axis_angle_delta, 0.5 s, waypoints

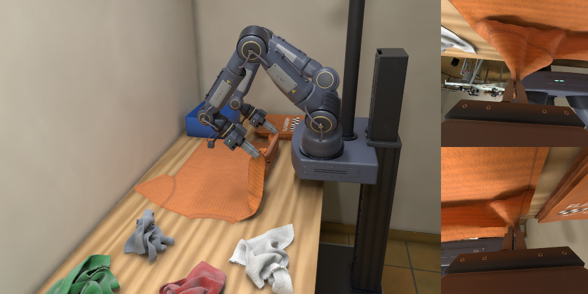R 285 -220 94, -81 1 -59, -2 -100 0, 4. L 290 231 187, -76 1 -65, -1 -100 0, 4. Base. Camera 48 1501 809, 26 -87 -41, -96 -26 -5

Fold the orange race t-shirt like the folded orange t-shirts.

right position: -1.7 -0.1 0.0; rotation: 0.25 0.94 0.24 0.1; gripper: 0.0
left position: -1.7 0.0 0.0; rotation: 0.44 0.88 -0.19 0.1; gripper: 0.0
base: 1.8 0.0 0.0
